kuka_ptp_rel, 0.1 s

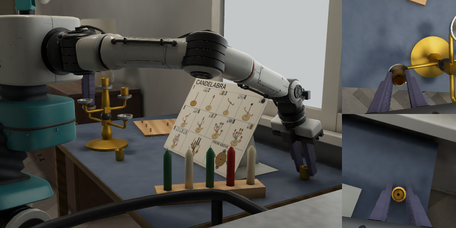R joints 97 82 -118 72 -85 44 6, 498 -647 31, 43 -11 -90, -27 -96 0, 29. L joints 97 44 -90 108 -84 93 -128, 435 181 151, 0 0 -100, -21 -98 0, 28. Torso joints 259. Base. Camera -581 -980 401, 78 59 -19, 60 -80 0

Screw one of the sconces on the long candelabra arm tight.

R: GRIP(0.7)
L: GRIP(44.2)
